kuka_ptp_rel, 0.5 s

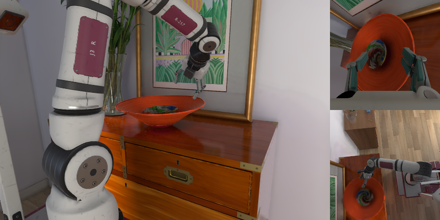R joints 11 7 -9 109 54 56 133, 803 -7 185, 50 52 -70, 14 -84 -52, 86. Torso joints 379. Camera 25 -390 306, 82 52 -24, 53 -85 -3

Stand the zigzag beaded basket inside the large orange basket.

PTP_REL {A1 1.46, A2 -1.47, A3 -1.56, A4 -4.63, A5 -3.06, A6 5.77, A7 3.53}
GRIP(119.6)
